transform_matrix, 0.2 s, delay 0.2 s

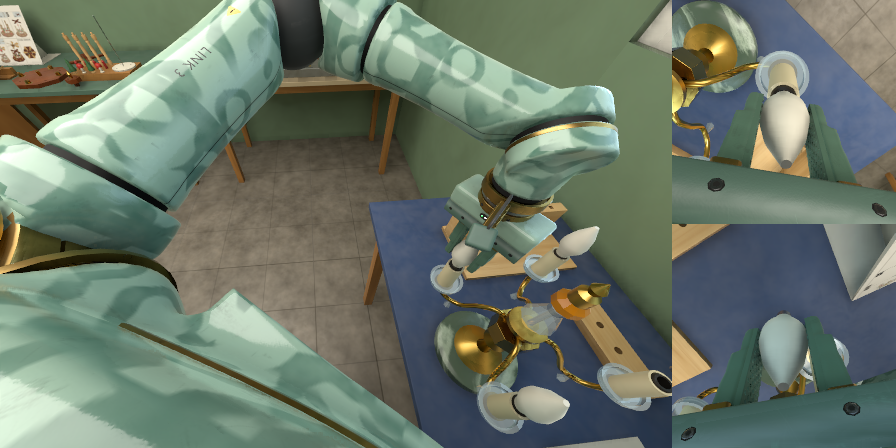R 433 -333 256, 1 -1 -100, -91 -42 0, 33. L 400 -12 285, -1 0 -100, 38 93 0, 33. Base. Head 34 52. Camera 114 43 628, 51 35 -79, 56 -83 0
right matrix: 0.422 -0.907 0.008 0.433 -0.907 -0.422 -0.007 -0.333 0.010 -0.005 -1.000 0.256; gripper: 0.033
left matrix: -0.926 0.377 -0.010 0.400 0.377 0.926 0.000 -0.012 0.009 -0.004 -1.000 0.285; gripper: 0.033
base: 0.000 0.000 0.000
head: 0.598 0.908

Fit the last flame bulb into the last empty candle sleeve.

right matrix: 0.899 -0.438 0.004 0.405 -0.438 -0.899 -0.002 -0.297 0.005 0.000 -1.000 0.305; gripper: 0.023
left matrix: -0.928 0.373 -0.009 0.399 0.373 0.928 -0.007 -0.013 0.005 -0.010 -1.000 0.284; gripper: 0.023
